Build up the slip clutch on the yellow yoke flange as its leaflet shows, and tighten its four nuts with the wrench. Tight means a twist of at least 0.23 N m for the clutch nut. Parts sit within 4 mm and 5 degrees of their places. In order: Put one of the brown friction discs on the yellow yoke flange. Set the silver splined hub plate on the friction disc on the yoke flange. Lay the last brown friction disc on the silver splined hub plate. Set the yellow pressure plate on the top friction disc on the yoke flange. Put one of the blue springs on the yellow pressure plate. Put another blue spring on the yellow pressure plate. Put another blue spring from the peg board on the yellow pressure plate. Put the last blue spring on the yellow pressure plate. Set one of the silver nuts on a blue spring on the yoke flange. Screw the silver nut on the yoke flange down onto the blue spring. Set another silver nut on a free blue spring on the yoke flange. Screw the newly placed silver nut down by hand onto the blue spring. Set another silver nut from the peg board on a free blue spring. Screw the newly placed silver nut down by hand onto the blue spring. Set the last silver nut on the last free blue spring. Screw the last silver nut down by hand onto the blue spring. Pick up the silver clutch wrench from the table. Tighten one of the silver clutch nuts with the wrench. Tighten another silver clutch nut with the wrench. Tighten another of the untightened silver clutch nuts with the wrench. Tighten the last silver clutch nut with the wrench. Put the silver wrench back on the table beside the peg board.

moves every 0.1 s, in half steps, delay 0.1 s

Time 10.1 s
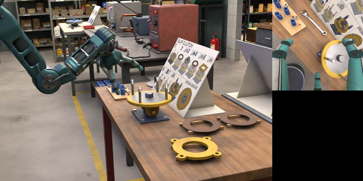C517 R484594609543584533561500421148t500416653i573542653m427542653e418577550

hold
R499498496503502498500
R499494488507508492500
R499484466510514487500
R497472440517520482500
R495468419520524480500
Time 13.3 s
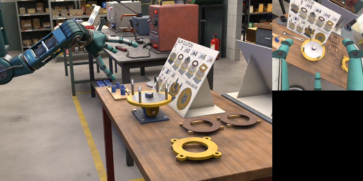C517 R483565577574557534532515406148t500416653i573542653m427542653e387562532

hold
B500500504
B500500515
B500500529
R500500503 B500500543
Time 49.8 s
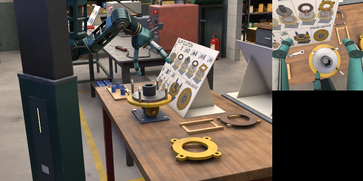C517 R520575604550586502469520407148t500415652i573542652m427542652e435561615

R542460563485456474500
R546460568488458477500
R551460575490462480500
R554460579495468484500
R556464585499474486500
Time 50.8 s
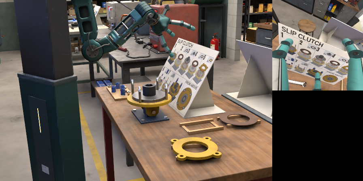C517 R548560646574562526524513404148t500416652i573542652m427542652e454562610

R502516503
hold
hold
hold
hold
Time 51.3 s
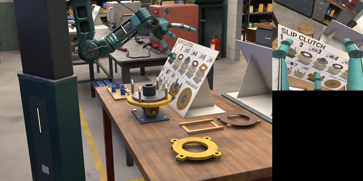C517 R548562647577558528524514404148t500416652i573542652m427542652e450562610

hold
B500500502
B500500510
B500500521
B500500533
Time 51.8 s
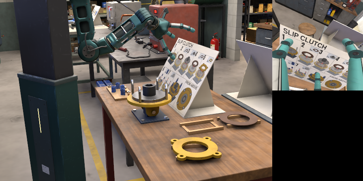C517 R547562649576558529526514404148t500416652i573542652m427542652e450562610

R500500503 B500500543
B500500552
B500500560
R498498501 B500500566
B500500571
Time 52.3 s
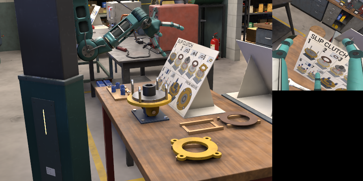C517 R535562670570558543543514411148t500416652i573542652m427542652e447562613

B500500576
B500500578
R498500501 B500500579
B500500579
B500500576
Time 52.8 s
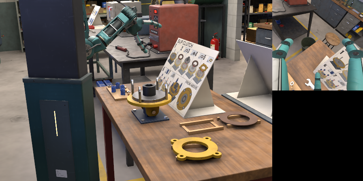C517 R509562696554558561567514427148t500416652i573542652m427542652e441562616

B500500573
B500500567
R502500499 B500500560
B500500551
B500500543
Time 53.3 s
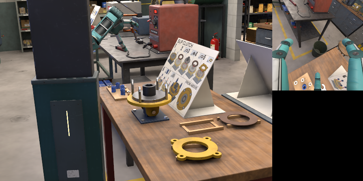C517 R481562712537558572583514446148t500416652i573542652m427542652e435562618

B500500533
B500500522
R503500500 B500500511
B497500503
R502500499 B488500500
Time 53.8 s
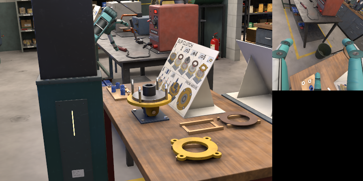C517 R470562716531558576588514454148t500416652i573542652m427542652e432562618

B476500499
B465500499
B455500499
B447500499
B441500499
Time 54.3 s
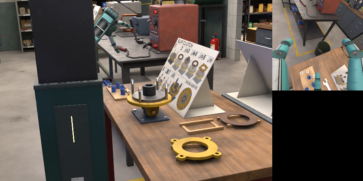C517 R473562699531558575588514454148t500416652i573542652m427542652e434562604

B437500500
B435500500
B435500500
B438500499
B443500500
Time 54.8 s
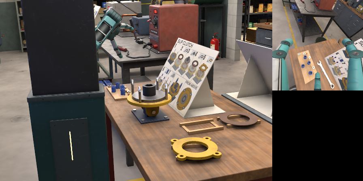C517 R478562665531558576588514454148t500416652i573542652m427542652e439562570

B451500500
B460500500
B470500499
B481500500
B493500499
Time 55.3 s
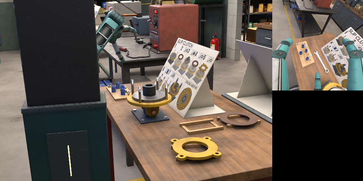C517 R481562642531558576588514454148t500416652i573542652m427542652e443562546

B500500495
B501500486
B500500476
R503498498 B500500466
B500500458
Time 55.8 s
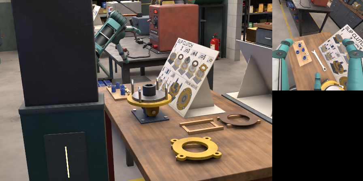C517 R487562640535558574585514449148t500416652i573542652m427542652e444562544

B500500450
B500500442
R501502502 B500500436
B500500431
B500500426
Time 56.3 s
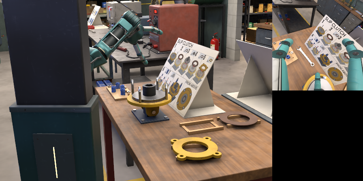C517 R512562627549558565573514433148t500416652i573542652m427542652e449562543

B500500422
B500500420
B500500419
B500500419
B500500419
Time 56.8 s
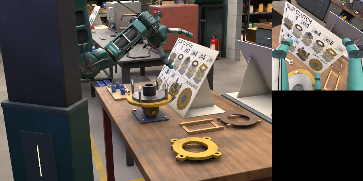C517 R540562602566558548550514414148t500416652i573542652m427542652e455562540

B500500422
B500500425
B500500430
B500500436
B500500442
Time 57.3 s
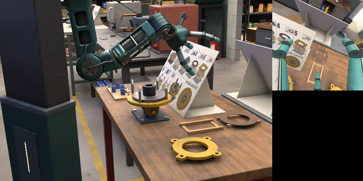C517 R559562571577558527524514404148t500416652i573542652m427542652e460562536

B500500449
B500500457
B500500466
R500500503 B500500475
B500500485
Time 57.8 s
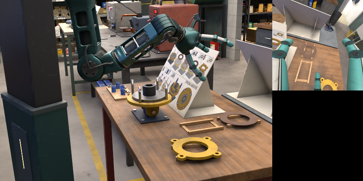C517 R566562551580558514507514401148t500416652i573542652m427542652e463562532

R500500503
hold
hold
hold
hold
hold
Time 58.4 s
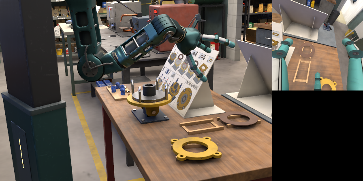C517 R567562549581558512505514401148t500416652i573542652m427542652e463562532

R500510500e500510500
R500528500e500528500
R500542500e500540500
R500546500e498544501
R500542500e500542500
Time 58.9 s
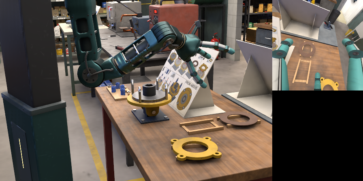C517 R567569549581558513505514401148t500416652i573542652m427542652e463567532

R500532500e503538500
R500516500e503522500
hold
hold
R500500500
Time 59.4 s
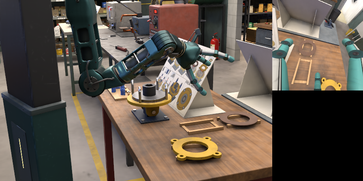C517 R567575549581558513505514401148t500416652i573542652m427542652e463575532

hold
hold
R503502500504504505500
R508504504510508513500
R520516513520516520500
R536532521529526526500
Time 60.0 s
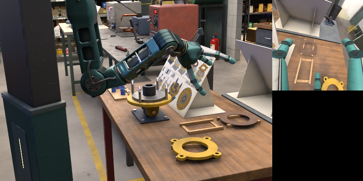C517 R568575550577562512500519402148t500416652i573542652m427542652e465574532

R548546527534532525500
R553554531536534521500
R554558532536534518500
R556560531533534521500
R552560529528534527500
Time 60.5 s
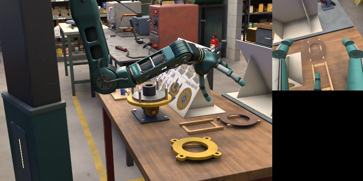C517 R581590558566574513465545418148t500416652i573542652m427542652e472573533

R548556527521532534500
R544552525513530540500
R538550521508530544500
R533548518501528549500
R529546516498526551500
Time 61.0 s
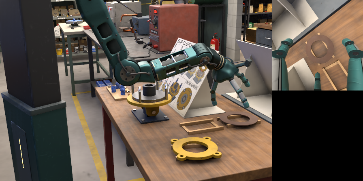C517 R592605564539592508428536440148t500416652i573542652m427542652e490568537

R524542512495524551500
R517540510493520545500
R511530504494514532500
R504520502496508518500
R498510501499504508500
